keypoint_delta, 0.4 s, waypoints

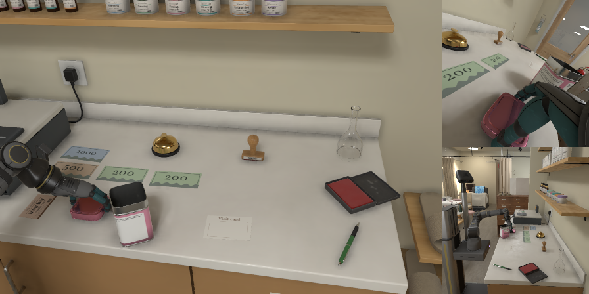R -341 657 771, 6 94 32, 98 0 -19, 76, tips 13 -9 104, 17 80 105, 3 80 105. Camera 674, -2 55 84, 100 4 0

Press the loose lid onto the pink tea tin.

R501479501513500495485500506t501537502i499476499m500489499
